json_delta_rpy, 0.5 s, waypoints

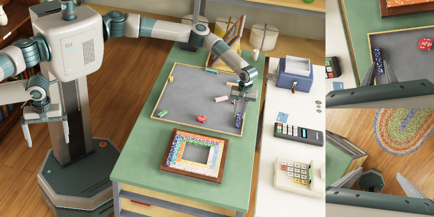R 491 -361 271, -1 0 -100, -47 -88 0, 128. L 685 583 50, 0 0 -100, -79 -61 0, 29. Base. Camera 1557 -725 1341, -57 51 -64, 64 77 4

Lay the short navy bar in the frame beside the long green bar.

{"right": {"position": {"x": 0.0, "y": 0.2, "z": 0.0}, "rotation": {"roll": 0.1, "pitch": 0.0, "yaw": 0.0}}, "left": {"position": {"x": 2.2, "y": 0.2, "z": -24.5}, "rotation": {"roll": 0.0, "pitch": 0.1, "yaw": 1.0}, "grip": 0.21}}
